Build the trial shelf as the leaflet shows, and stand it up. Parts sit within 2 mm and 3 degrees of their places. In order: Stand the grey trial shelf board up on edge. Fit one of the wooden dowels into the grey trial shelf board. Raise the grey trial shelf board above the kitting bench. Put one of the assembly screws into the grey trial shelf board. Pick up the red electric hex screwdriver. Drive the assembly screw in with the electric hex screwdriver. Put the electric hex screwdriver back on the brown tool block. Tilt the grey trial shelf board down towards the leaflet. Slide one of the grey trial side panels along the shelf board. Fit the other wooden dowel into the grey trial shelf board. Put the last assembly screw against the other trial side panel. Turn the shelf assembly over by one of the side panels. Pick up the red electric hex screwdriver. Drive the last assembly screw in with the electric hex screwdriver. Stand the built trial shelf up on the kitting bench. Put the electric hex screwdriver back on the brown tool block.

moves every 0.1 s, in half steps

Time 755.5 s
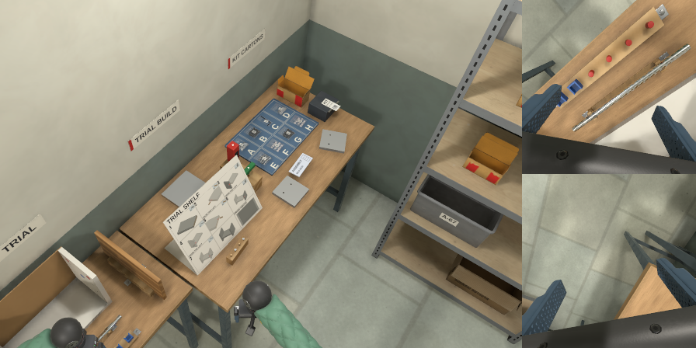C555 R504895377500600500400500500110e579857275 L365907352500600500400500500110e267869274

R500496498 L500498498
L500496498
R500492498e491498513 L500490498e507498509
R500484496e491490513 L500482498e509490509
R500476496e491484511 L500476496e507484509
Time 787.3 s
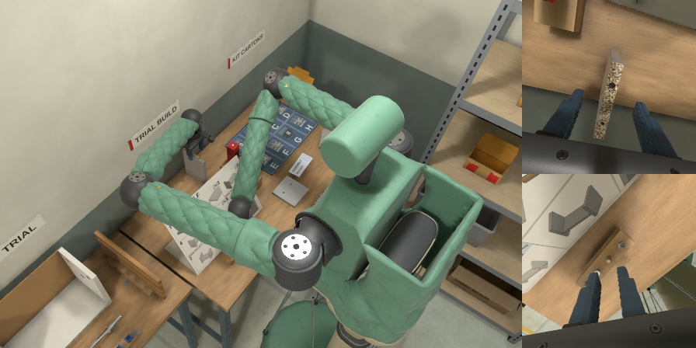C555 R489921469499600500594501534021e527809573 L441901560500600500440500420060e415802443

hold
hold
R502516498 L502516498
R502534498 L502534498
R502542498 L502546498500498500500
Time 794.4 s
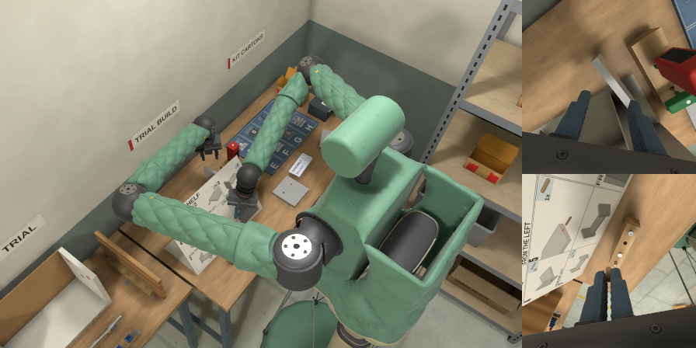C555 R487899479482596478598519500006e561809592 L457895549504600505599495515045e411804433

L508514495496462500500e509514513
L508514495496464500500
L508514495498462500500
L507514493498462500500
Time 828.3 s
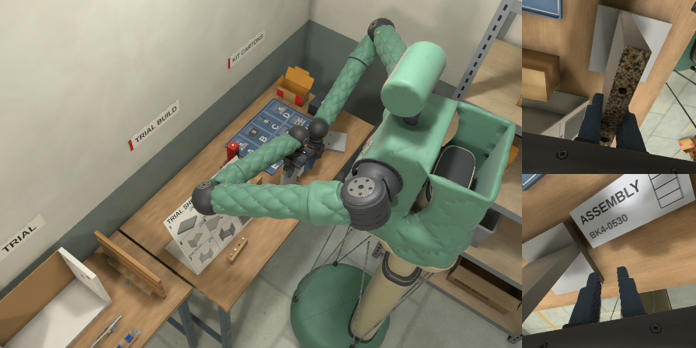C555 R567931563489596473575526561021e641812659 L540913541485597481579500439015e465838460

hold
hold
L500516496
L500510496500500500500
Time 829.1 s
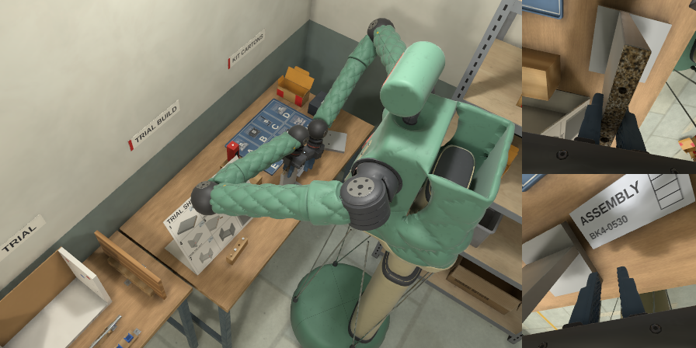C555 R566931563490596473575526561021e641812659 L540911541485597480579500439015e464837461

L502442498
L504446496
L502466496
L496482496502498498500
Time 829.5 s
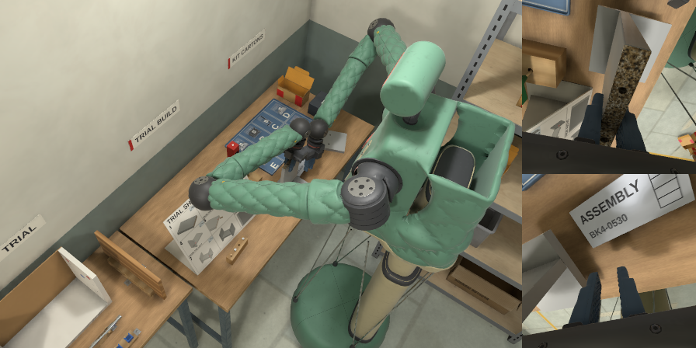C555 R567931563490596473575526561021e641812659 L540901541484597480579500439015e463832461

L472466484511496487500
L447442471518496474500
L430436460521494470500
R502492496 L424442455521494470500
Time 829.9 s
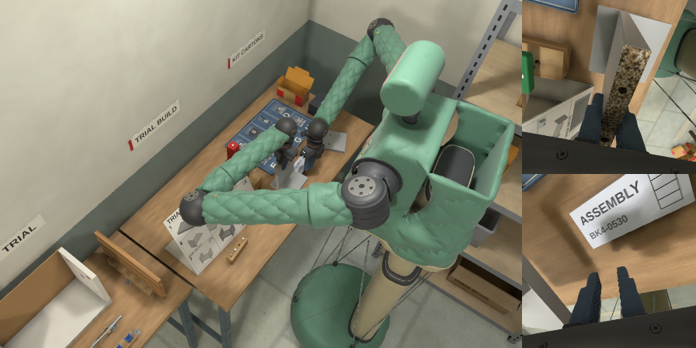C555 R566931563490596473575526561021e641812659 L530892536501600491580494441015e456828439

R507462507 L420448455521494470500
R505430516e531454509 L418448457521492470500
R482424500502502500500e493460509 L418450457521492470500
R452440476506502497500 L420452455521494470500
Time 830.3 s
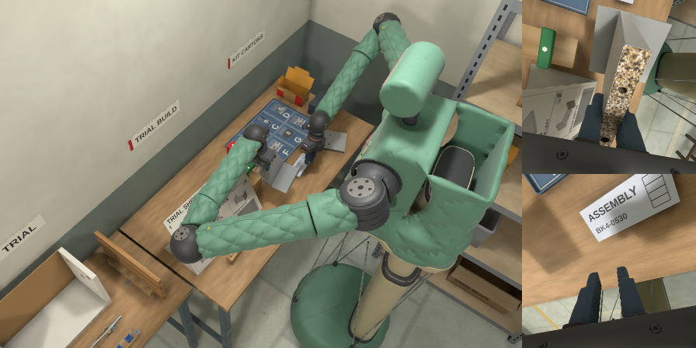C555 R565919565489596473575525561021e645806661 L513881527524597507581484443015e454824406

R428464454508502495500 L414454456521494470500
R418484441506504495500e368522486 L412452456521492468500
R418498433506504495500e361528479 L416454456521492468500
R421500431506504497500e365532468 L418452455521494470500
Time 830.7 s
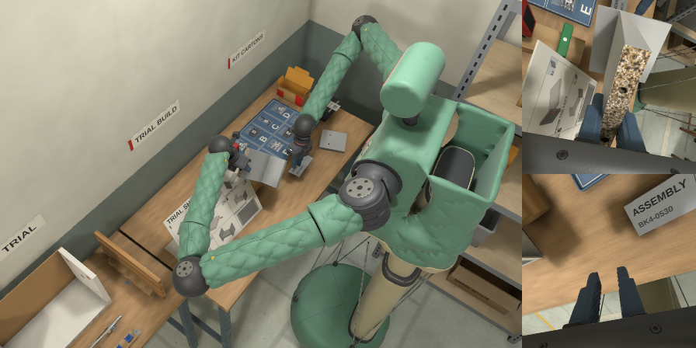C555 R548915553492597478578520560021e620810658 L494871518546585524578473444015e459821379

R425500429506504497500e370530464 L420452455519494470500
R427498426506504497500e367528454 L417450453519494468500
R431498426508504497500e375526451 L420452455519494468500
R433498422508504497500e378526445 L416450456521494468500
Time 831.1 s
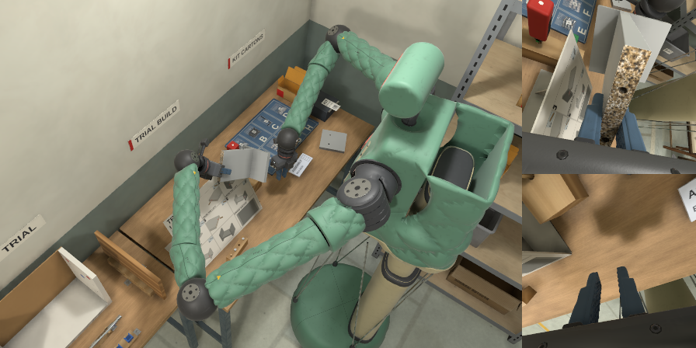C555 R532915537494598483580515558021e592816649 L475861508564568537573463442015e465819363

R435496422506504497500e386522440 L416452458519494468500
R434494420506504497500e389520434 L414452458519494466500
R438492419506502499500e397518431 L418454459519494468500
R444490417506502499500e401516427 L418452459519494468500
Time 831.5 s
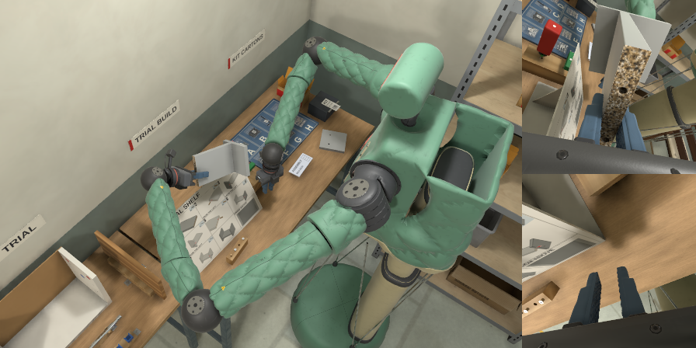C555 R517915520496599488582510557021e568821635 L455852498576544548565455439015e469820357

R450488416506504497500e407514424 L420452457519496468500
R450486414506504497500e408510418 L422452459517496468500
R452486410506504497500e412512412 L451468474512498481500
R456486410506504499500e419514409 L487488493503498494500
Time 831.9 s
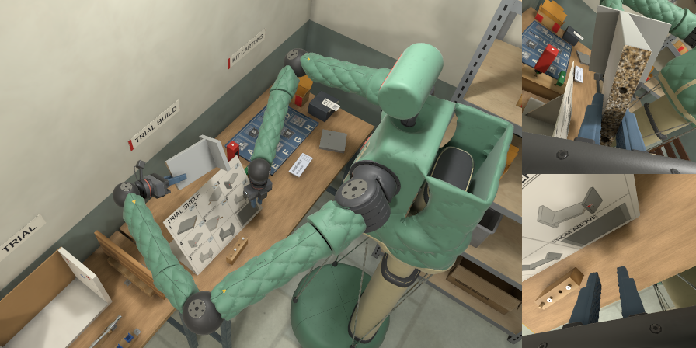C555 R505912501498600493583505555021e549823618 L439843490581522554557451435015e470822357

R460488409506504499500e423512405 L506496503500500498500
R461492407506504499500
R464510411506504497500
R469532423506504497500
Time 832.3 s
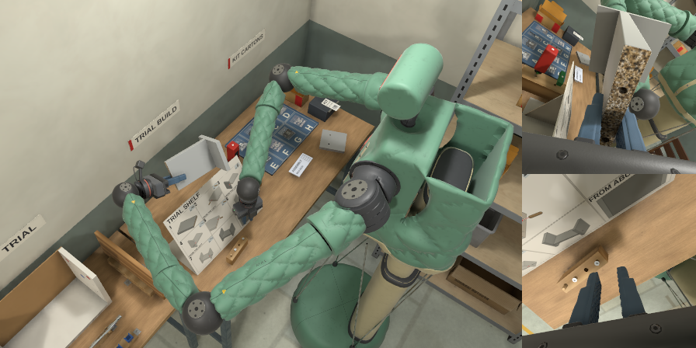C555 R496912481500600498585501553021e534826598 L439843490581522554557450435015e470822357

R484550453504502500500
R497556484e493530465
R502536502e499518484
hold
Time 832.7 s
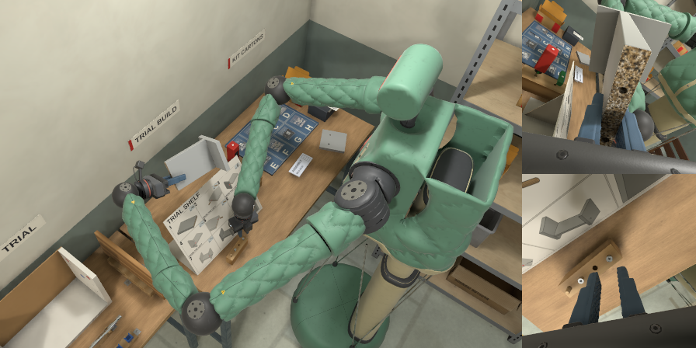C555 R493923474500600500585500552021e531832589 L439844490581522554557450435015e469822357

hold
L504494500
hold
hold
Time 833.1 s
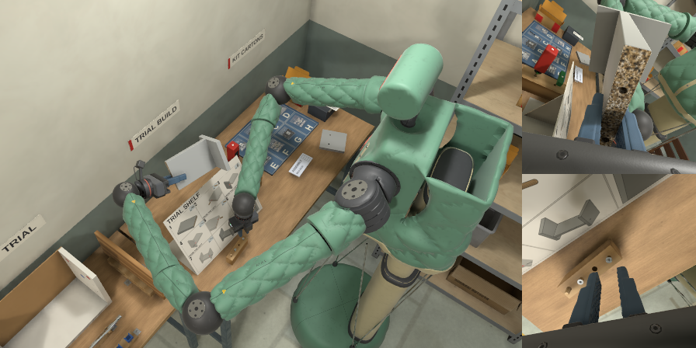C555 R493923474500600500585500552021e531832590 L439844490581522554557450435015e470822357

hold
R504498502
hold
hold
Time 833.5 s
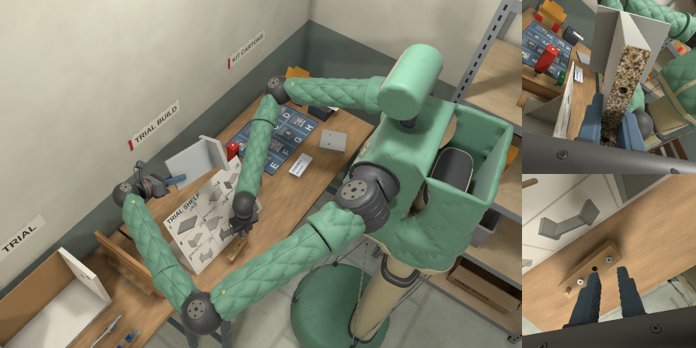C555 R493923474500600500585500552021e531832590 L439844490581522554557450435015e469822357

hold
hold
R502514502
R502532504
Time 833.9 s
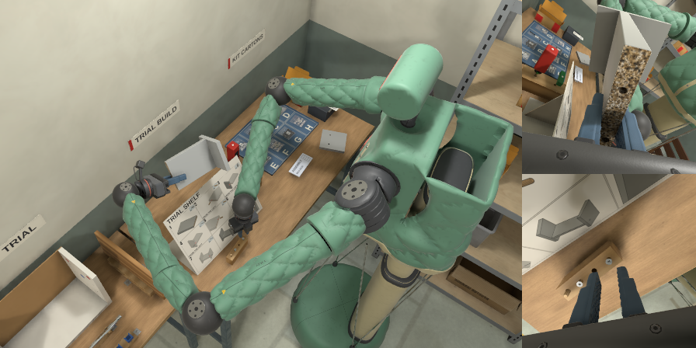C555 R493925475500600500586500552021e532833589 L439844490581522554557450435015e469822357

R502538504
R502538502 L504494502
R502530502
R504522502
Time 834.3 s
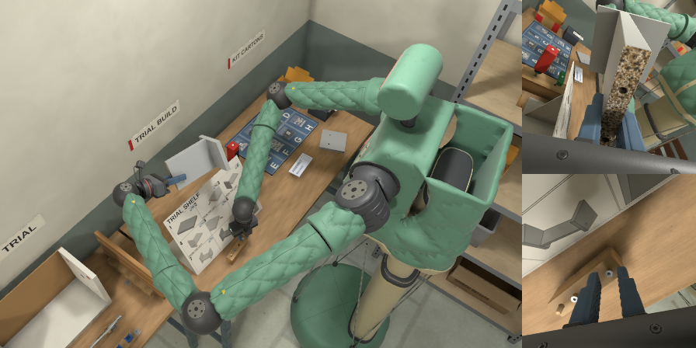C555 R493933475500600500585500552021e533838588 L439844490581522554557450435015e469822357

R504518500
R502518500
R502510500
hold
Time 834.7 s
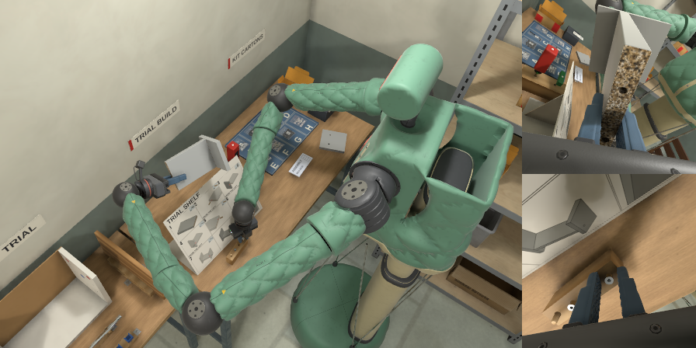C555 R493937475500600500586500552021e534840587 L439844490581522554557450435015e469822357

hold
R504496502500500500479
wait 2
R502498500
hold
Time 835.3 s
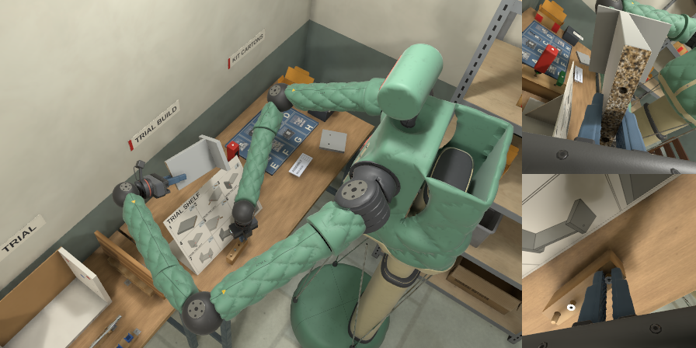C555 R493937475500600500586500552008e534840587 L439844490581522554557450435015e469822357

hold
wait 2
R502470500e490482497
R502442500
R502430502
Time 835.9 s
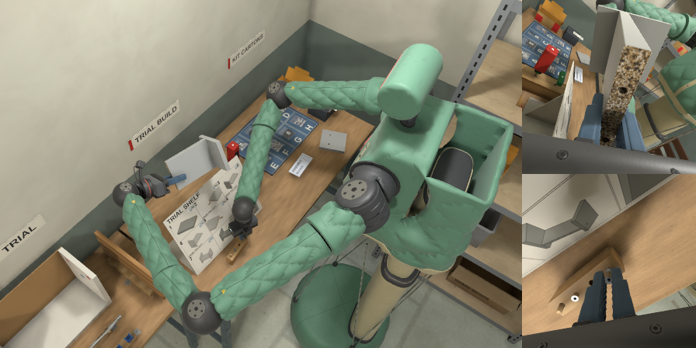C555 R493931475500600500586500552008e532836588 L439844490581522554557450435015e469822357

R504436502
R504456502
R502476502
R503452512493502507500
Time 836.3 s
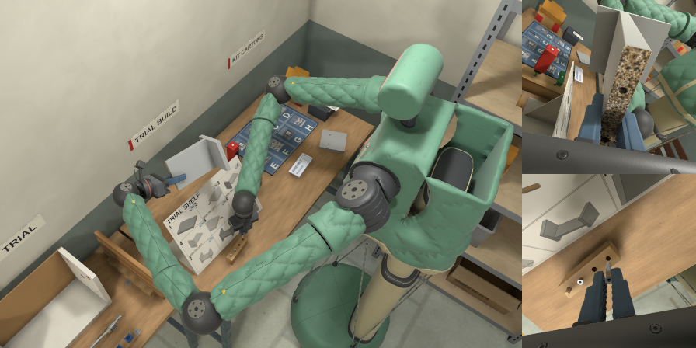C555 R493921475500600500585500552008e532832590 L440844490581522554557450435015e470822357

R504412524483504514500e524466562
R507398537479504516500e538460581
R508400547477504516500e548464586
R509404555477504516500e558470587
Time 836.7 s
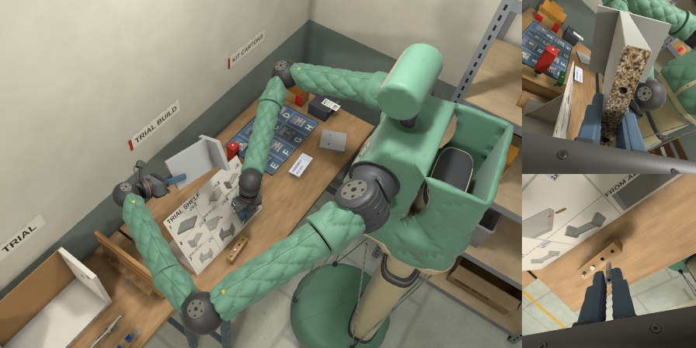C555 R494901483488598486586517548008e540823608 L440844490581522554557450435015e469822357

R509408557479504516500e564470587
R509408559479504516500e572472586
R510410561477504516500e582476585
R508410566477504516500e588472584
